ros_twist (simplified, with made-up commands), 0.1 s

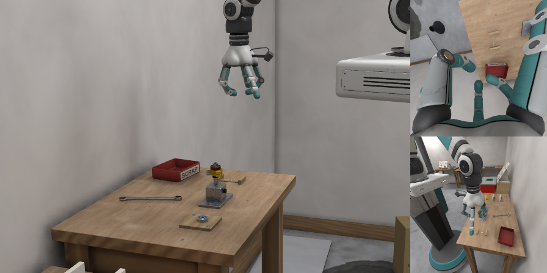R 590 -23 249, -1 -1 -100, 75 66 -1, 30, tips 0 -23 133, 113 -37 129, 13 18 133, -13 18 133, -113 -37 129. Base. Camera -380 1311 498, 62 -75 -22, -77 -64 -2

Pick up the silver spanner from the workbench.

twist: {linear: {x: -0.056, y: 0.212, z: -0.115}, angular: {x: -0.01, y: -0.03, z: -1.54}}
gripper: {position: 0.030}
thumb: {thumb_x: 0.000, thumb_y: 0.000, thumb_z: 0.000}
index: {index_x: 0.000, index_y: 0.000, index_z: 0.000}
middle: {middle_x: 0.000, middle_y: 0.000, middle_z: 0.000}
ring: {ring_x: 0.000, ring_y: 0.000, ring_z: 0.000}
little: {little_x: 0.000, little_y: 0.000, little_z: 0.000}
cmd_vel: {linear: {x: 0.000, y: 0.000}, angular: {z: 0.00}}
